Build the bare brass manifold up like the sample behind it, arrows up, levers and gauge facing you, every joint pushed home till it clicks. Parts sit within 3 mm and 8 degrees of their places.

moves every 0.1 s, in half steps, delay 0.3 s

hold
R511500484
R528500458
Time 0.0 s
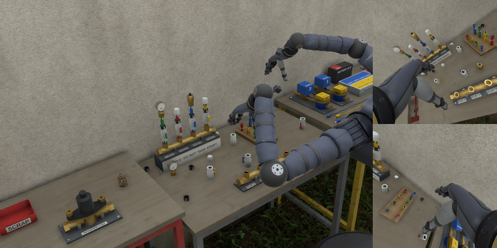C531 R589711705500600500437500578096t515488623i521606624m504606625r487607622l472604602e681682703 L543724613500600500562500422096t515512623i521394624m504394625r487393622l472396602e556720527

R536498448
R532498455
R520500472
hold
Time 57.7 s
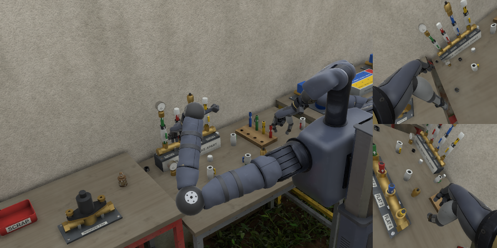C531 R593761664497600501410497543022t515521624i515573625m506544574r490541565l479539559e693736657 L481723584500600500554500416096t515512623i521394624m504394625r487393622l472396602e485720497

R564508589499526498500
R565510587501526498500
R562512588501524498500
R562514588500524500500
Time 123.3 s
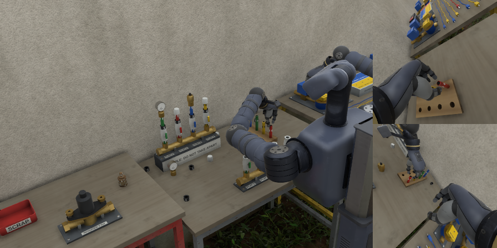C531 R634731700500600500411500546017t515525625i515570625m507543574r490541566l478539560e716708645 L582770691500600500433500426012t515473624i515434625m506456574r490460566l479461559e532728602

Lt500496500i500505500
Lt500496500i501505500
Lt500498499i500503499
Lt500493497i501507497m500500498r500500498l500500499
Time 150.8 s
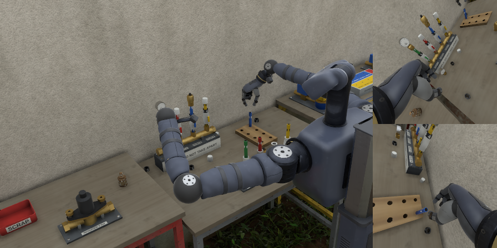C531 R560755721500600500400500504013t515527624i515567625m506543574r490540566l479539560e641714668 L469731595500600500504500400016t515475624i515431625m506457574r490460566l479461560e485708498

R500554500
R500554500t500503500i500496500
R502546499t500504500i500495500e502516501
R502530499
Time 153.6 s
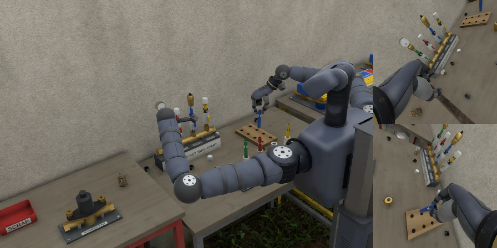C531 R568745678499600501400499504003t515533624i516558625m507544563r490542556l478541551e671708669 L469731595500600500504500400016t515475624i515431625m506457574r490460566l479461560e485708498

R518468401e507470496
R516468399
R516470401
R513476416
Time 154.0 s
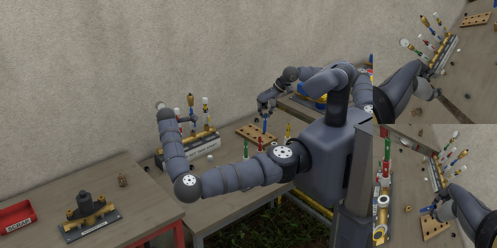C531 R572738656498600501400498504003t515533624i516558625m507545563r490543555l478542551e674702668 L469731595500600500504500400016t515475624i515431625m506457574r490460566l479461560e485708498

R512482437
R506490464
hold
hold
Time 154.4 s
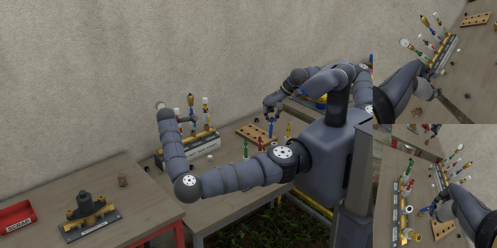C531 R575732637498600501400498504003t515533624i516558625m507545563r490543555l478542551e672698667 L469731595500600500504500400016t515475624i515431625m506457574r490460566l479461560e485708498

hold
hold
R503504488501500498500
R504508478501500496500
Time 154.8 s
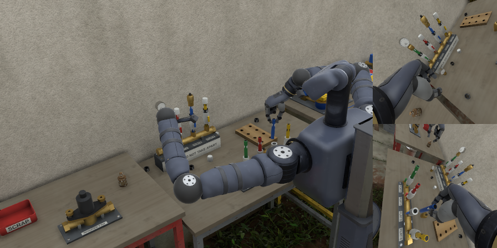C531 R575732634498600501400498504003t515533624i516558625m507545563r490543555l478542551e672697667 L469731595500600500504500400016t515475624i515431625m506457574r490460566l479461560e485708498

R503508476501500496500
R502508480
R501512490501500498500
R501516498
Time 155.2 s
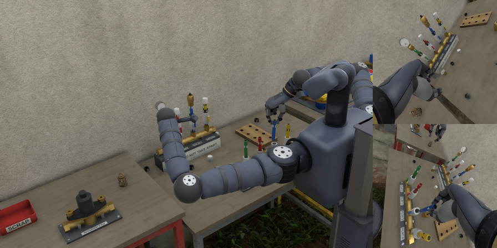C531 R576732632500600501400500504003t515533624i516558625m507545563r490543555l478542551e671697668 L469731595500600500504500400016t515475624i515431625m506457574r490460566l479461560e485708498

R500516500
R500516500
hold
hold
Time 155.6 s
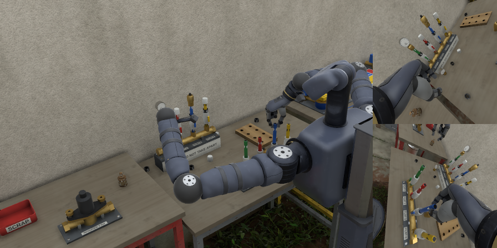C531 R576735629501600502400501504003t515533624i516558625m507545563r490543555l478542551e669697668 L469731595500600500504500400016t515475624i515431625m506457574r490460566l479461560e485708498

R502500499
hold
hold
R500506500
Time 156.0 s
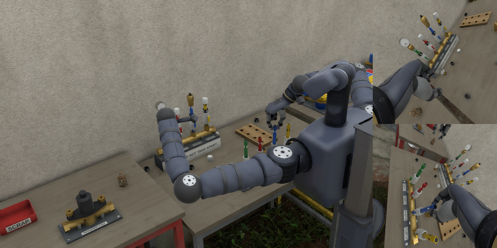C531 R576737629501600502400501504003t515533624i516558625m507545563r490543555l478542551e669698668 L469731595500600500504500400016t515475624i515431625m506457574r490460566l479461560e485708498

R500510500t502509497i501492497
R500510500t500503499i500497499
Rt500499500i500501500
Rt500498500i500502500
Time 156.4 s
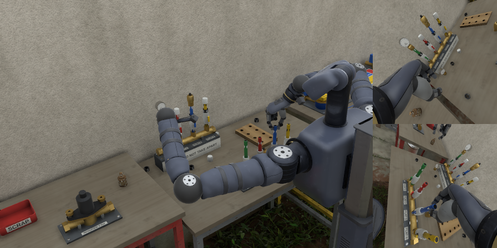C531 R576738629501600502400501504003t515533624i516558625m507545563r490543555l478542551e669699668 L469731595500600500504500400016t515475624i515431625m506457574r490460566l479461560e485708498

R500500500t500497500i500503500
Rt500496500i500503500
Ri500504500
Rt500498500i500504500m500501503r500499502l500500503
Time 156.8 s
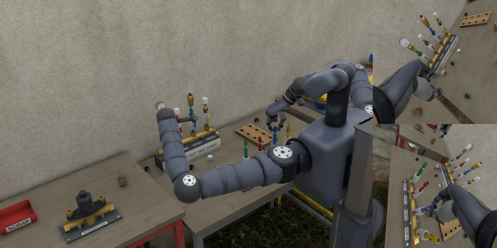C531 R576739629501600501400501504007t515531624i516560625m507545563r490543555l478542551e669699668 L469731595500600500504500400016t515475624i515431625m506457574r490460566l479461560e485708498

Ri499503500m500499507r500498506l501498505
Ri499502500m500500506r500498504l501497506
R500496500m500498507r500498506l501499503
R500484500r500499505l500500502
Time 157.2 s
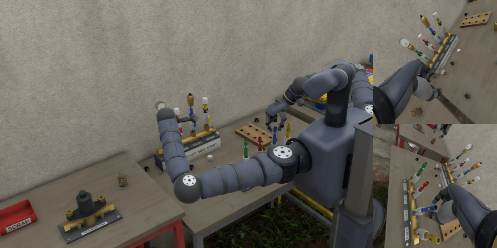C531 R576739629501600501400501504012t515528624i516564625m507546564r490543557l478542552e669699668 L469731595500600500504500400016t515475624i515431625m506457574r490460566l479461560e485708498

R501470504m500499504r500499505l500500502
R500468523498504499500r500500502e512480495
R499478548496510501500t500494500i500505500r500500501e520494495
R499502579496516501500i500506500r500500501l501500501e528516497
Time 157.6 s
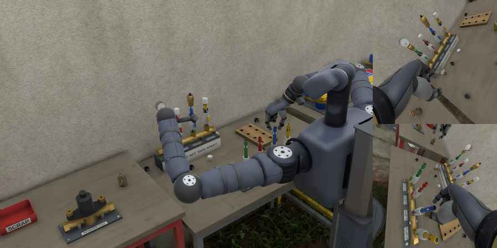C531 R576737629501600502400501504012t515528624i515566625m507543572r490540564l478540557e669698668 L469731595500600500504500400016t515475624i515431625m506457574r490460566l479461560e485708498

R499528598494522500500e532530499
R499542606491526502500e528534497
R497544605493526502500e528528497
R498546603493528502500
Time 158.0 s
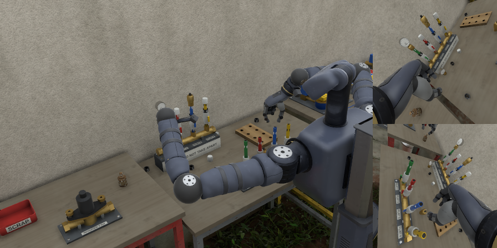C531 R576736644501600498401501515020t515522624i515571625m507544574r490540566l479540559e674700667 L469731595500600500504500400016t515475624i515431625m506457574r490460566l479461560e485708498

R498546603493530504500m499500501
R498548601493530504500
R500548602493532504500
R500548602492532506500
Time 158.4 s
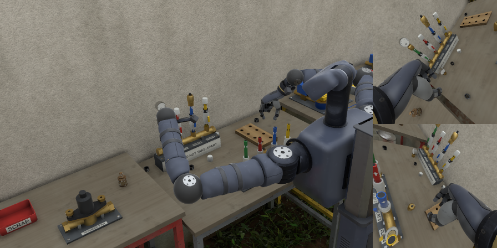C531 R575745666498600491406501535021t515522624i515572625m507544574r490540566l479540559e678706667 L469731595500600500504500400016t515475624i515431625m506457574r490460566l479461560e485708498

R498548601494532507500
R498548601494532507500e484520504
R499548599494532507500e480514505
R499550599494530507500
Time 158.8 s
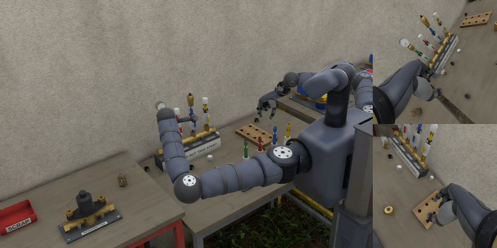C531 R575756688492599486417501556021t515522624i515572625m506544574r490540566l479540559e678712667 L469731595500600500504500400016t515475624i515431625m506457574r490460566l479461560e485708498

R497548599496530507500
R497550599496528507500
R497550599496528507500
R497548599496526507500
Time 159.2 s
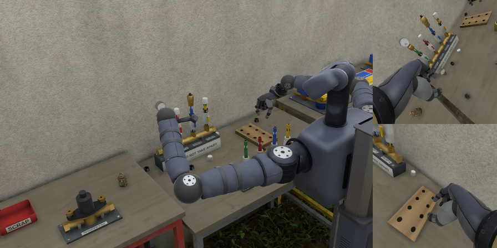C531 R574767710484597484432501573021t515522624i515572625m506544574r490540566l479540559e672716668 L469731595500600500504500400016t515475624i515431625m506457574r490460566l479461560e485708498

R498546595498524508500
R498542580498520506500
R497532562499516504500
R496516534
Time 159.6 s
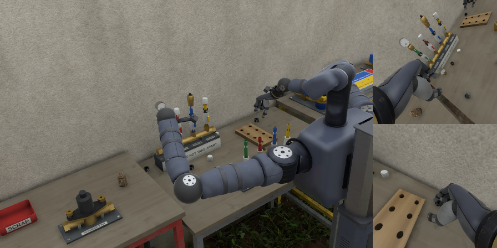C531 R574777731476596484447501585021t515522624i515572625m506544574r490540566l479540559e661723669 L469731595500600500504500400016t515475624i515431625m506457574r490460566l479461560e485708498

hold
hold
hold
hold
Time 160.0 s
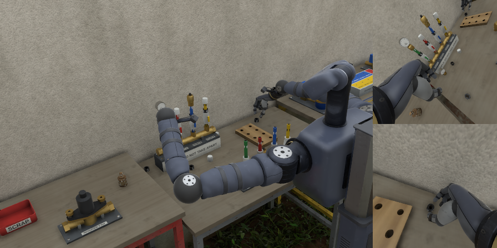C531 R573782740473595485453501588021t515522624i515572625m506544574r490540566l479540559e654726669 L469731595500600500504500400016t515475624i515431625m506457574r490460566l479461560e485708498

hold
R498498501
hold
hold
hold
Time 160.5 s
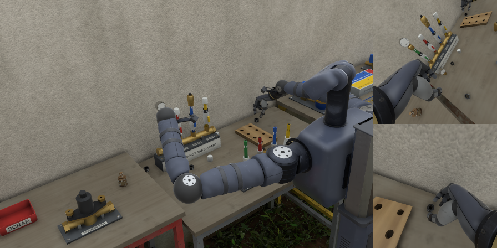C531 R573782740473595485453500588021t515522624i515572625m506544574r490540566l479540559e654726669 L469731595500600500504500400016t515475624i515431625m506457574r490460566l479461560e485708498

R495512505
R491524510
R490532507
R495534505t500503500i500497500
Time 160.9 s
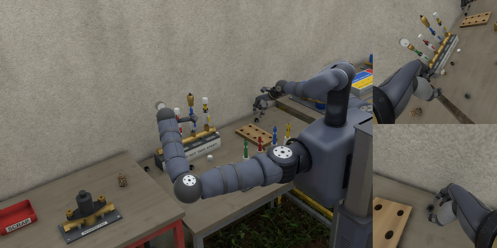C531 R573782740473595485453500588021t515522624i515572625m506544574r490540566l479540559e652727668 L469731595500600500504500400016t515475624i515431625m506457574r490460566l479461560e485708498

R499528502i500496500
R500518500t500504500
R500508500i500496500
Rt500503500i500496500
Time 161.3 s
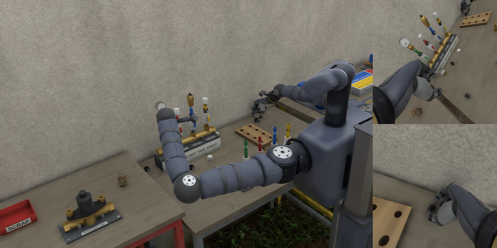C531 R571789741473595485453500588018t515524624i516570625m506544574r490540566l479540559e647730667 L469731595500600500504500400016t515475624i515431625m506457574r490460566l479461560e485708498

hold
Rt500503500i500496500
Ri500496500
Rt500503500i500496500
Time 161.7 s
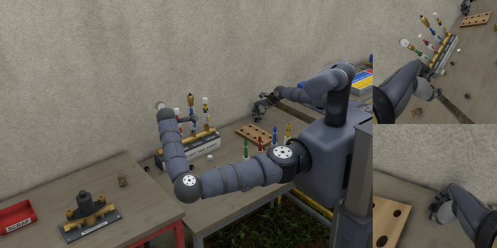C531 R571790741473595485453500588013t515527624i516566625m506544574r490540566l479540559e647731667 L469731595500600500504500400016t515475624i515431625m506457574r490460566l479461560e485708498

Rt500501500i500498499
Rt500506499i500494498m500500498r500500498l500500499
Rt501508498i501492497m500500497r500500497l500500497
hold
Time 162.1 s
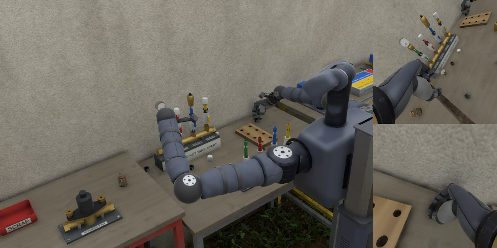C531 R571790741473595485453500588011t515528624i516564626m506544574r490540566l479540559e647731667 L469731595500600500504500400016t515475624i515431625m506457574r490460566l479461560e485708498

R502500501t501509498i501492498m500500497r500500497
Ri501492498m500500497r500500497l501501498
Rt501510498m500500497l501501498
Rt500510498i501491498m500500497r500500497l501501498
Rm500500497r500500497l500500498
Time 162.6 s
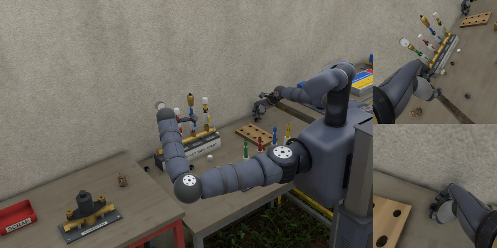C531 R572790742473595485453500588010t515529624i516563625m506544571r490540563l479540556e647731667 L469731595500600500504500400016t515475624i515431625m506457574r490460566l479461560e485708498

Rt500510497i501490497m500500497l500500498
R501492498i501489497m500500497r500501497l500500498e508486502
R500474494m500500497l500501498e517478507
R496456476501496502500t501511497m500500497
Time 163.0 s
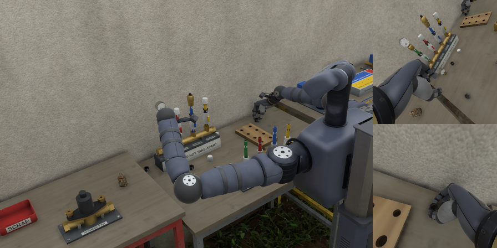C531 R572790742473595485453500588009t515529624i516563625m506544567r490540559l479541553e647731667 L469731595500600500504500400016t515475624i515431625m506457574r490460566l479461560e485708498

R493450444499490502500i502489497m500501498r500501499
R492446417500484500500t501512497i502488496
R490444397500478500500r499501499
R486444388500476500500r499501499
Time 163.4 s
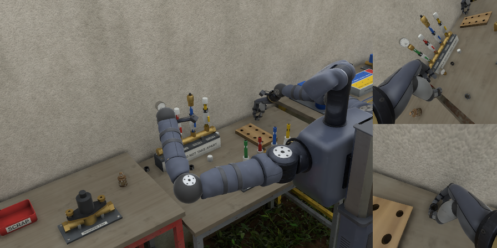C531 R571784738473595485451499587009t515529624i515563625m506544564r490541557l478541551e655726669 L469731595500600500504500400016t515475624i515431625m506457574r490460566l479461560e485708498

R487446384500474500500r499502499
R485446384500474500500e538470498
R485446384498472499500
R486448382498472499500
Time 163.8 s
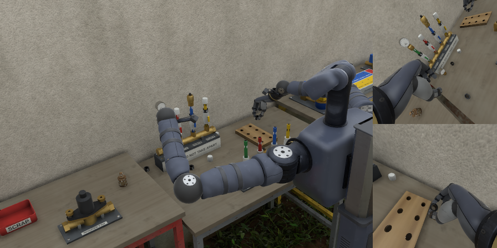C531 R569772716475595482439499579010t515529624i515562625m506545563r490542556l478542551e668720669 L469731595500600500504500400016t515475624i515431625m506457574r490460566l479461560e485708498

R486448382498470499500
R486450382500470500500
R485450384499470502500e502480501
R485450384498472501500e493478502
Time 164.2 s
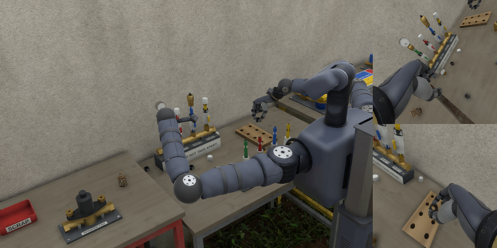C531 R566761691479595478424499565010t515529624i515562625m506545563r490543556l478542551e673715668 L469731595500600500504500400016t515475624i515431625m506457574r490460566l479461560e485708498

R486450382498472499500e482478505
R486450382500472500500e476474504
R486452382500474500500
R486452382498476499500
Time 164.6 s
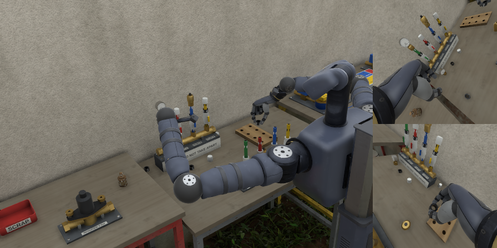C531 R563751665484595474412498548010t515529624i515562625m506545563r490543556l478542551e672711669 L469731595500600500504500400016t515475624i515431625m506457574r490460566l479461560e485708498

R486452382498476499500
R487456392500480500500
R490464410499484502500
R494476440498490499500
